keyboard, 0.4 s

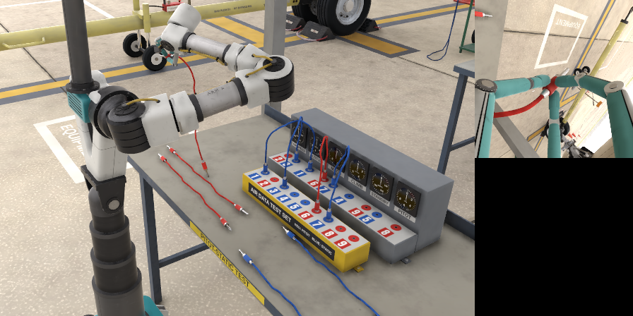R -234 581 1750, -29 61 74, -18 -79 59, 11, tips 0 -12 199, 7 4 199, -13 8 200. Base. Camera 1020, 0 49 87, 100 -1 0

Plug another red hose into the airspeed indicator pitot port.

> d74 f81 s39 k1 q9 l18 x11 index 1 0 0 middle 1 1 -1
